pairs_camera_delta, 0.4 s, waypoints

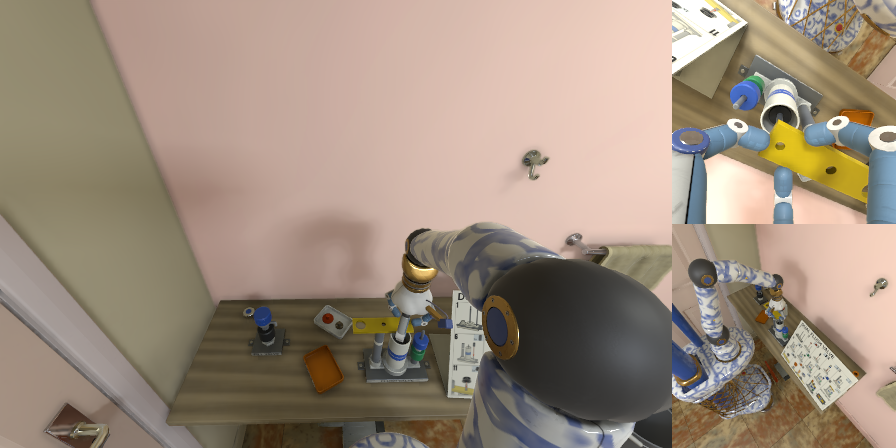R 173 254 630, 0 83 55, -100 1 -3, 38, tips 0 -23 131, 26 14 132, -26 14 132. Base. Camera 776, 0 -83 -55

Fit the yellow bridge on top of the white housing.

position x=+56 y=+7 z=+14 rotation rx=+0.1 ry=+0.3 rz=-0.4 grip=-15 thumb thumb_x=+0 thumb_y=+2 thumb_z=+0 index index_x=-11 index_y=-3 index_z=-5 middle middle_x=+11 middle_y=-2 middle_z=-5 | base forward=+0 left=+0 turn_left=+0.0
